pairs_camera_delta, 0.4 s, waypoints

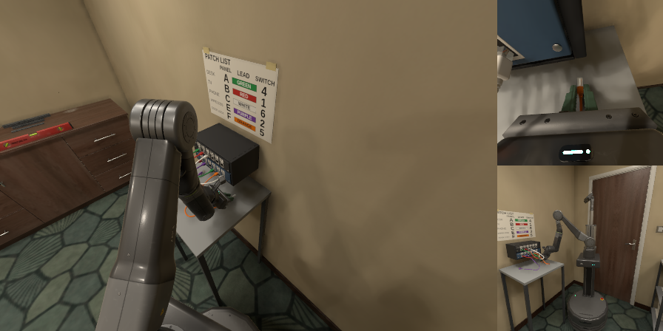R -89 150 878, 48 18 86, 68 54 -49, 13. Base. Head -67 42. Camera 718, 0 -74 -67

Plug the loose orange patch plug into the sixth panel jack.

position x=-1 y=+4 z=+4 rotation rx=-2.9 ry=+1.9 rz=-2.2 grip=-1 | base forward=+0 left=+0 turn_left=+0.0
